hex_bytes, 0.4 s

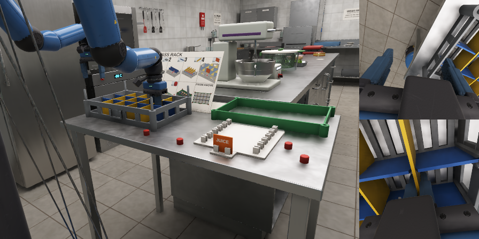R -112 285 1028, 0 100 0, 82 0 -57, 8. L -443 155 1260, 0 100 0, 94 0 -34, 94. Base. Camera 327, -1 31 95, 100 5 0

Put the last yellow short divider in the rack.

800800800800800800C25800800800800800800000800800800
